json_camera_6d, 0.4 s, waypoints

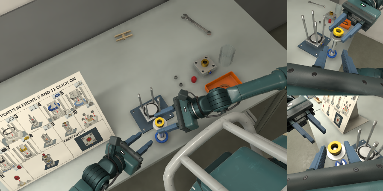R 54 91 947, -82 38 43, -15 -87 48, 46. L 0 144 921, 63 -39 67, 75 54 -38, 35. Base. Camera 1019, -11 -47 -88
{"right": {"position": [0.054, 0.091, 0.947], "rotation": [-0.552, -0.328, -0.766, -0.147, -0.866, 0.477], "gripper": 0.046}, "left": {"position": [0.000, 0.144, 0.921], "rotation": [0.215, -0.742, -0.635, 0.748, 0.543, -0.381], "gripper": 0.035}, "base": [0.000, 0.000, 0.000]}

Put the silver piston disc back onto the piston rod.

{"right": {"position": [0.059, 0.114, 0.989], "rotation": [-0.552, -0.328, -0.767, -0.148, -0.867, 0.477], "gripper": 0.036}, "left": {"position": [0.000, 0.144, 0.921], "rotation": [0.217, -0.741, -0.635, 0.748, 0.544, -0.379], "gripper": 0.035}, "base": [0.000, 0.000, 0.000]}
